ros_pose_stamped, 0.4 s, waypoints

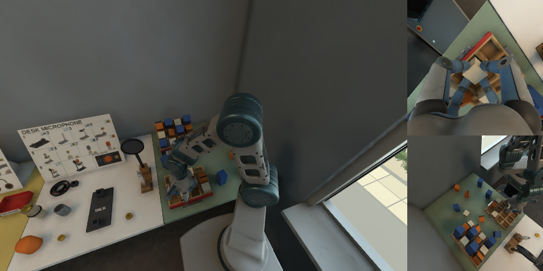R 345 148 77, 0 0 -100, 100 6 0, 36, tips 0 -28 157, 27 0 157, 0 27 157, -28 0 157. Base. Camera 18 141 780, 67 -19 -72, -27 -96 0
pose: {position: {x: 0.3447, y: 0.1476, z: 0.0766}, orientation: {x: -0.687, y: -0.727, z: -0.001, w: 0.000}}
gripper: {position: 0.0359}
thumb: {thumb_x: 0.0000, thumb_y: -0.0275, thumb_z: 0.1570}
index: {index_x: 0.0275, index_y: 0.0000, index_z: 0.1567}
middle: {middle_x: 0.0000, middle_y: 0.0274, middle_z: 0.1572}
ring: {ring_x: -0.0275, ring_y: 0.0000, ring_z: 0.1569}
base: {forward: 0.0000, left: 0.0000, turn_left: 0.000}

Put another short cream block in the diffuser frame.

pose: {position: {x: 0.3443, y: 0.1463, z: 0.0584}, orientation: {x: -0.687, y: -0.727, z: -0.001, w: 0.000}}
gripper: {position: 0.0206}
thumb: {thumb_x: 0.0000, thumb_y: -0.0228, thumb_z: 0.1552}
index: {index_x: 0.0212, index_y: -0.0010, index_z: 0.1545}
middle: {middle_x: 0.0000, middle_y: 0.0202, middle_z: 0.1548}
ring: {ring_x: -0.0212, ring_y: -0.0010, ring_z: 0.1547}
